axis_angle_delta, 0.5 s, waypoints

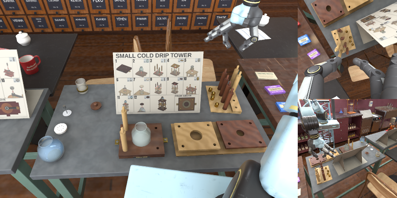R 802 -116 307, -1 1 -100, 30 95 1, 33, tips 0 -29 175, 30 125 157, 0 27 178, -30 124 157. Camera -33 167 765, 70 9 -71, 13 -99 1

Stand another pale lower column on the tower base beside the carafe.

position: 4.3 -6.0 -8.4; rotation: -0.03 -0.04 -1.00 9.7; gripper: 3.4; thumb: 0.0 0.0 0.0; index: 0.0 -0.1 0.1; middle: 0.0 0.1 0.0; ring: 0.0 0.0 0.0
